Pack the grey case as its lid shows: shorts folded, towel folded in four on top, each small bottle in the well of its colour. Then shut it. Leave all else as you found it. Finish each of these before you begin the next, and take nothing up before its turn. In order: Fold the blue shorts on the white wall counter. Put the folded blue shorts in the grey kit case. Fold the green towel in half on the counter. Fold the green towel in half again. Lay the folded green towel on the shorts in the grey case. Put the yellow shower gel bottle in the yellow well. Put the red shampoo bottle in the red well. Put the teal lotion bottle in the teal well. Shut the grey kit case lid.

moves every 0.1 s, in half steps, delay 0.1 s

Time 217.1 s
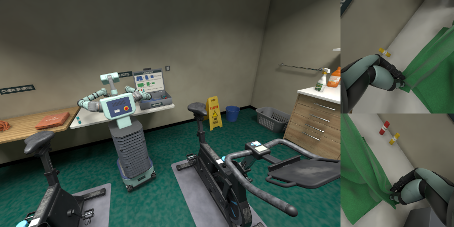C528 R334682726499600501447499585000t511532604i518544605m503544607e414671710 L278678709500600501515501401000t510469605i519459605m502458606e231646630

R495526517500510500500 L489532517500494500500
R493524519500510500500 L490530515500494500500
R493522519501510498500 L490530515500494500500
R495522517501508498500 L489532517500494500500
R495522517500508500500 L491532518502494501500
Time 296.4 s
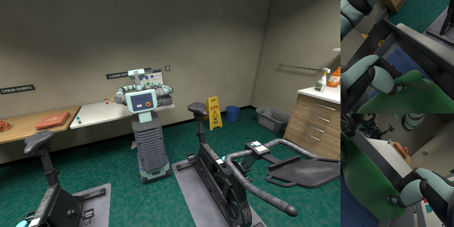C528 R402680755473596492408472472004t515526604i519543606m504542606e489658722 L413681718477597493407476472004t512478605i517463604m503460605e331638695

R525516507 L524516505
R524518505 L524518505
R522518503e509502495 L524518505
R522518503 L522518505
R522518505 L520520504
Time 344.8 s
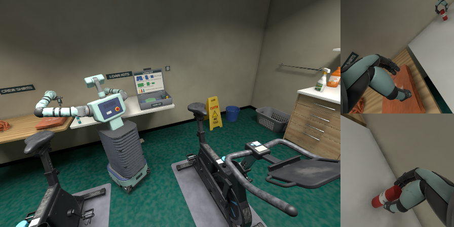C528 R233691771491599509431488571042t513512604i518567605m504566605e320652718 L175643625492598515543517412050t513492604i518429605m503430605e206622528

Rt500504500i500495500m500495500
Rt500504500i500495500m500495500
Rt500504500i500495500m500495500
Rt500504500i500494500m500495500
Rt500504500i500494500m500495500
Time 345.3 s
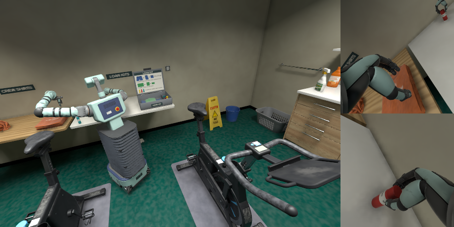C528 R233691771491599509431488571028t513518605i518559606m504558605e320652718 L175643625492598515543517412050t513492604i518429605m503430605e206622528

Rt500504500i500494500m500495500
Rt500503499i500497499m500499499
Rt500511498i500494498m500498499
Rt501518495i500490496m500496498
Rt502520494i499488496m500495498
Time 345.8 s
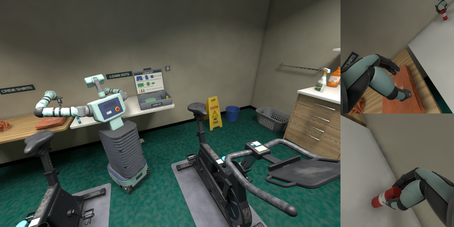C528 R233691771491599509431488571024t513519605i518556605m504556605e320652718 L175643625492598515543517412050t513492604i518429605m503430605e206622528

Rt502520494i499487496m500493498
hold
hold
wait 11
R503476497
R504454493
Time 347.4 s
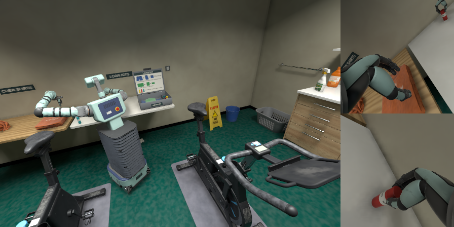C528 R233690771492599509431488571022t513521604i518555605m503555605e320652718 L175643625492598515543517412050t513492604i518429605m503430605e206622528

R506442487
R509438481500496500500e507470507
R514444470500494500500
R520456456500492500500
R528464445499492499500
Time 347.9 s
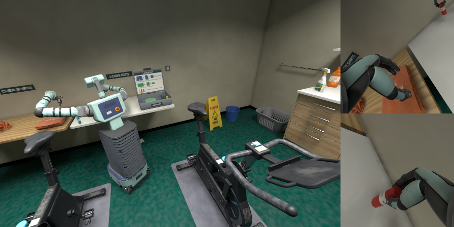C528 R235676766491599509429487569022t513521604i518555605m503555605e324645720 L175643625492598515543517412050t513492604i518429605m503430605e206622528

R535466434497492500500
R538470424497492500500
R542474417499492499500
R545476411499492499500
R547476408497490500500
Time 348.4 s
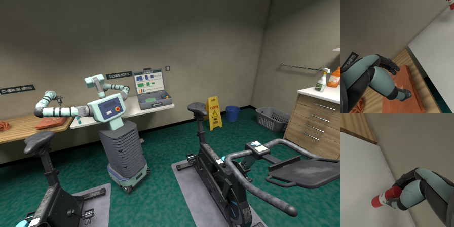C528 R245668746490599509424487564022t513521604i518555605m503555605e339641724 L175643625492598515543517412050t513492604i518429605m503430605e206622528

R547476405497490500500
R547478405499492499500
R547478408497492497500
R545476414497492497500
R535478432499492499500
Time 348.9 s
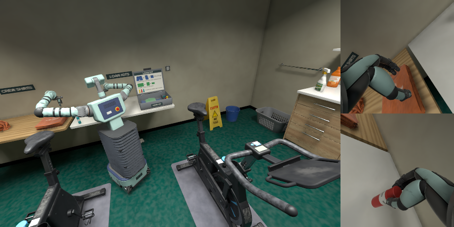C528 R257662721489599508419487557022t513521604i518555605m503555605e352635724 L175643625492598515543517412050t513492604i518429605m503430605e206622528

R524484452
R513490474
hold
hold
hold
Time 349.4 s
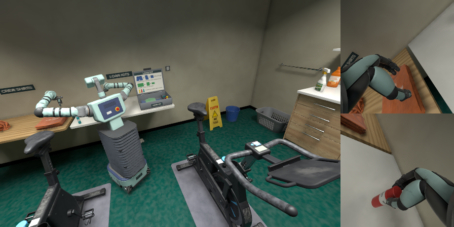C528 R261660712490599507418487555022t513521604i518555605m503555605e354631723 L175643625492598515543517412050t513492604i518429605m503430605e206622528

B500499499
B497494490
B491484475
B486474459
B482467446
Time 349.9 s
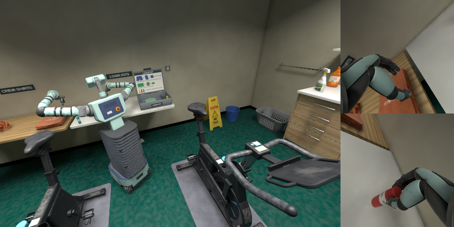C528 R271660717491599508421488559022t513521604i518555605m503555605e363631724 L181644634494598516539517409050t513492604i518429605m503430605e208622534

R514498505 B479463440
B479463441
R497494493500498500500 B482467447
B486475458
B492485475
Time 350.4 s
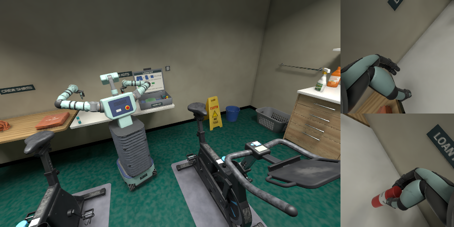C528 R324660734491599509435487575022t513521604i518555605m503555605e412631721 L218642673496599517518517403050t513492604i518429605m503430605e220622568

B497492488
B498489485
B497478470
B496466455
B495457444
